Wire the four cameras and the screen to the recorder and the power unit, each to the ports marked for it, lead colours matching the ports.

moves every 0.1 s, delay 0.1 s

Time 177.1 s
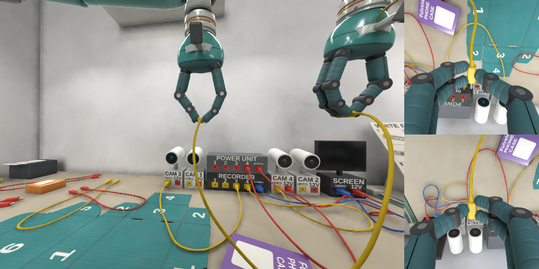C501 R570488311502599514401500510006t500488645i512512646m488511646e625445254 L503488317502599514401500510006t500512645i512488646m488489646e433439293 E507500

B524476496
B518482497
B510490498
hold
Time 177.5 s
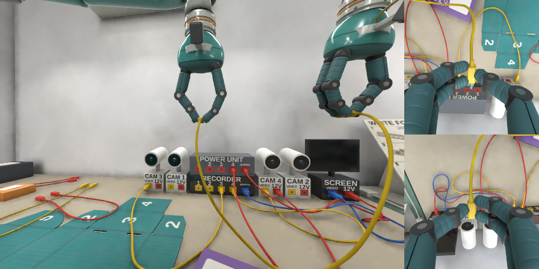C501 R570488311501599514401500510006t500488645i512512646m488511646e623445252 L503488317501599514400500510006t500512645i512488646m488489646e430439291 E507500

hold
hold
hold
hold
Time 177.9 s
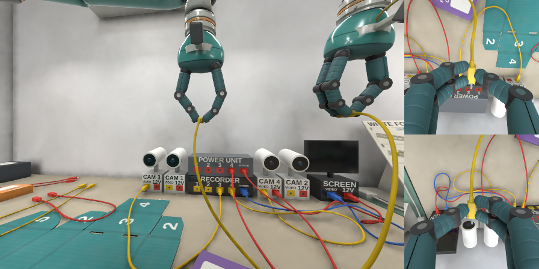C501 R570488311502599514401500510006t500488645i512512646m488511646e623445253 L503488317501599514401500510006t500512645i512488646m488489646e431439291 E507500

hold
hold
hold
hold
